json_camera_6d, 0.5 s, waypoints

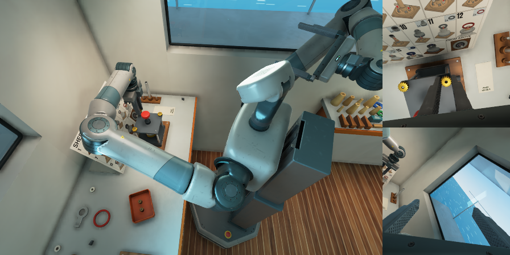R 346 -287 655, -71 -53 46, 48 -85 -23, 128. L -281 -93 1010, 0 57 82, 13 -82 56, 25. Base. Camera 1783, 0 -57 -82
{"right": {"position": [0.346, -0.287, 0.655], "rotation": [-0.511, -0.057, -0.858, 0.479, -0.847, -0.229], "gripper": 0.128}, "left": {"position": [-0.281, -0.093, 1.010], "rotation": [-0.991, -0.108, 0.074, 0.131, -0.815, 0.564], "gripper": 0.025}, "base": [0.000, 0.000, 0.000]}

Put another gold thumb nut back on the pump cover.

{"right": {"position": [0.346, -0.287, 0.655], "rotation": [-0.511, -0.057, -0.858, 0.479, -0.847, -0.229], "gripper": 0.128}, "left": {"position": [-0.281, -0.087, 1.019], "rotation": [-0.883, -0.384, 0.271, 0.470, -0.729, 0.498], "gripper": 0.000}, "base": [0.000, 0.000, 0.000]}
